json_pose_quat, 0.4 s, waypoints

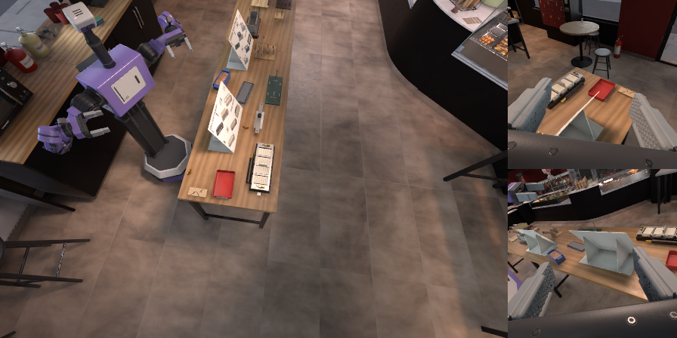R 320 -299 500, 47 86 -18, 86 -50 -13, 94. L 393 240 559, 82 -51 -27, -56 -81 -18, 94. Base. Camera 1247 -496 1367, -18 38 -91, 86 50 4
{"right": {"position": [0.320, -0.299, 0.500], "rotation": [0.361, -0.686, -0.348, -0.528], "gripper": 0.094}, "left": {"position": [0.393, 0.240, 0.559], "rotation": [0.112, 0.742, -0.289, 0.594], "gripper": 0.094}, "base": [0.000, 0.000, 0.000]}

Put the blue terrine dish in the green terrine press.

{"right": {"position": [0.319, -0.300, 0.500], "rotation": [0.361, -0.685, -0.348, -0.528]}, "left": {"position": [0.392, 0.240, 0.559]}, "base": [0.001, 0.000, 0.182]}
